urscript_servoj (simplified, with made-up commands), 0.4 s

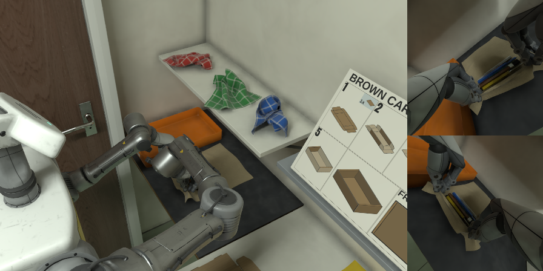R joints 78 -1 -80 68 -140 69 -105, 543 262 50, -1 -1 -100, 94 33 -1, 0, tips 17 41 136, 25 53 135, 6 54 137, -11 51 132. L joints 4 27 4 118 25 -84 9, 546 417 49, -2 0 -100, -100 2 2, 0, tips 17 -44 135, 26 -57 136, 7 -56 137, -11 -51 131. Torso joints 737. Base. Camera 96 -624 1108, 39 67 -64, 86 -51 -1
right: servoj([1.3626, -0.0227, -1.3955, 1.1940, -2.4382, 1.1976, -1.8387])
right: rq_move(255)
right: set_thumb([0.017, 0.041, 0.136])
right: set_index([0.025, 0.053, 0.135])
right: set_middle([0.006, 0.054, 0.137])
right: set_ring([-0.011, 0.051, 0.132])
left: servoj([0.0773, 0.4731, 0.0677, 2.0515, 0.4362, -1.4746, 0.1567])
left: rq_move(255)
left: set_thumb([0.017, -0.044, 0.135])
left: set_index([0.026, -0.057, 0.136])
left: set_middle([0.007, -0.056, 0.137])
left: set_ring([-0.011, -0.051, 0.131])
set_torso([0.737])
set_base([0.000, 0.000, 0.0000])

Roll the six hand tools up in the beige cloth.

right: servoj([1.3741, -0.0198, -1.3731, 1.1318, -2.3923, 1.1661, -1.9061])
right: set_thumb([0.019, 0.057, 0.131])
right: set_index([0.023, 0.047, 0.133])
right: set_middle([0.006, 0.049, 0.134])
right: set_ring([-0.011, 0.052, 0.132])
left: servoj([0.1369, 0.4858, 0.0579, 2.0051, 0.4489, -1.5017, 0.1666])
left: set_thumb([0.019, -0.057, 0.131])
left: set_index([0.024, -0.050, 0.133])
left: set_middle([0.006, -0.050, 0.134])
left: set_ring([-0.011, -0.052, 0.131])
set_base([0.000, 0.000, 0.0001])
